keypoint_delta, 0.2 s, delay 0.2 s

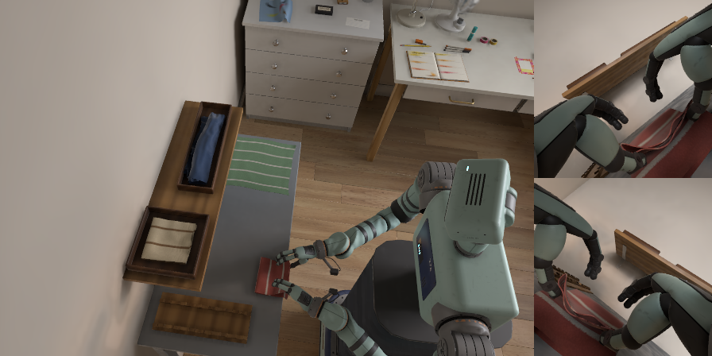R 106 1274 499, -74 63 -24, -64 -76 -3, 46, tips 13 10 105, 18 68 105, 3 68 105. L 94 1273 421, -65 63 43, 61 77 -20, 46, tips 13 -10 104, 18 -68 105, 3 -69 105. Base. Camera 2111, 3 83 55, 100 -4 0

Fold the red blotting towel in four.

R508506501484490499489474499t500500500i500500500m500500500 L508506498480482506494482500t500500500i500500500m500500500 B500500500
